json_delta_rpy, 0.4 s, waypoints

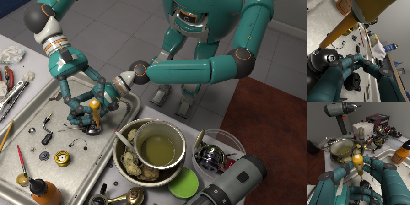R 787 -18 899, 32 79 -52, 91 -42 -8, 16, tips 0 -18 145, 12 15 145, -12 16 145. L 796 -94 782, 81 -46 -35, 1 -60 80, 0, tips 0 7 145, 12 -1 145, -12 -2 146. Camera 1026 223 1375, -55 -20 -81, -46 88 9

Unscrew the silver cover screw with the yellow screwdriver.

{"right": {"position": {"x": 1.4, "y": -2.3, "z": 2.1}, "rotation": {"roll": -0.2, "pitch": 0.0, "yaw": -17.0}, "grip": 0.01, "thumb": {"thumb_x": 0.0, "thumb_y": 22.7, "thumb_z": -10.9}, "index": {"index_x": 0.0, "index_y": -19.8, "index_z": -8.9}, "middle": {"middle_x": 0.0, "middle_y": -16.2, "middle_z": -6.3}}, "left": {"position": {"x": 0.9, "y": 0.1, "z": -4.7}, "rotation": {"roll": -0.5, "pitch": -0.1, "yaw": 0.2}, "thumb": {"thumb_x": 0.0, "thumb_y": -1.0, "thumb_z": -0.9}, "index": {"index_x": 0.0, "index_y": -1.0, "index_z": 0.3}, "middle": {"middle_x": 0.0, "middle_y": 0.5, "middle_z": -0.2}}}
